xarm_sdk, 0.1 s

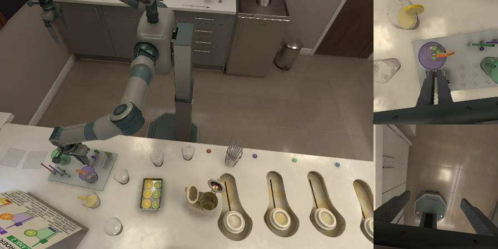R 620 1 397, 0 0 -100, 0 -100 0, 128. L 331 689 145, -4 1 -100, 100 -8 -4, 8. Base. Camera -222 1100 1202, 4 -55 -83, -100 -9 1
right.set_servo_cartesian([620.3, 0.9, 396.8, 179.9, 0.1, 0.0])
right.set_gripper_position(850)
left.set_servo_cartesian([331.3, 689.2, 144.8, -177.8, -0.2, 85.2])
left.set_gripper_position(52)
base.move(0.0, 0.0, 0.0)

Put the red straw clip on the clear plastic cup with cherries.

right.set_servo_cartesian([620.8, 1.2, 396.4, 179.9, 0.1, 0.0])
left.set_servo_cartesian([305.0, 735.8, 154.4, -179.8, -0.3, 86.2])
left.set_gripper_position(35)
